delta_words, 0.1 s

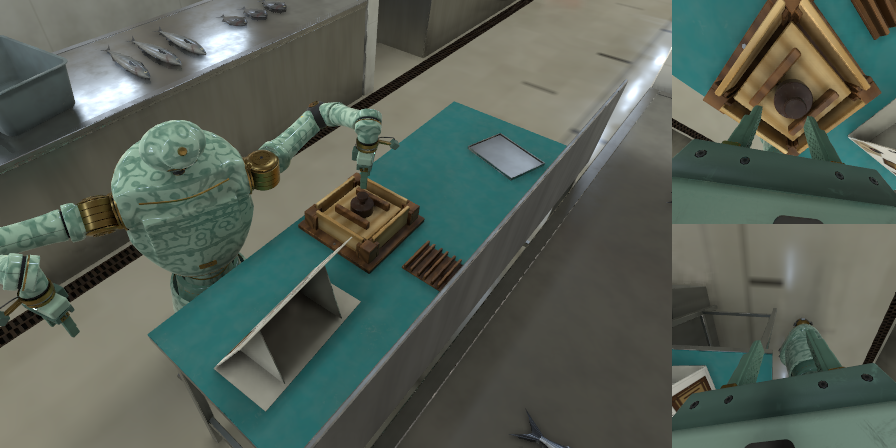R -669 974 610, 0 100 0, -91 0 42, 60. L 96 967 1163, 0 100 -2, -20 -2 -98, 60. Base. Camera 1162, 0 71 70, 100 0 0

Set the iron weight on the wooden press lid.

R right 0 L right 21 up 12 away 44 B500500500
